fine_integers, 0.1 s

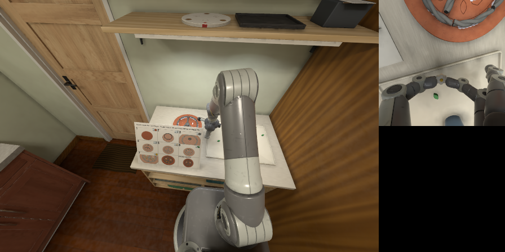R 605 64 908, 8 -2 -100, 94 -33 8, 16, tips 0 -22 158, 30 105 171, 0 18 160, -30 111 168. Base. Camera 15 163 1703, 63 6 -77, 10 -100 0
60492,6411,90800,25164,17744,776,1631,0,-2191,15801,3034,10536,17143,0,1770,16038,-3034,11108,16818,0,0,0

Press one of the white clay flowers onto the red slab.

62589,8880,90754,27477,13882,444,134,0,-1851,15691,3034,10380,17253,0,1216,15781,-3034,11167,16797,0,-2,0
